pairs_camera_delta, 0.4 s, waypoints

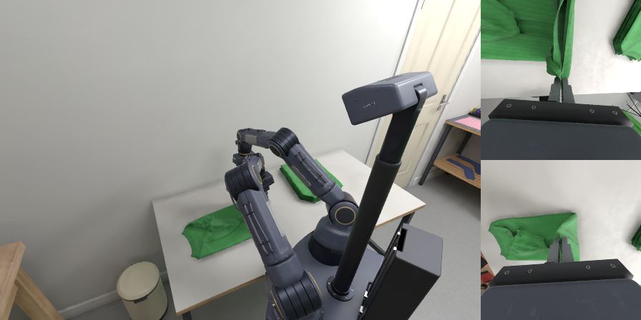R 16 71 1324, -4 85 53, 87 -23 43, 4. L 116 173 1167, 26 74 62, 84 -49 24, 3. Base. Camera 1016, -1 -84 -55

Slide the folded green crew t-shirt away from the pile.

R: position x=+1 y=+0 z=-1 rotation rx=+0.1 ry=+0.0 rz=+0.0 grip=-4 | L: position x=+1 y=+0 z=-1 grip=-1 | base forward=+45 left=+97 turn_left=-0.1
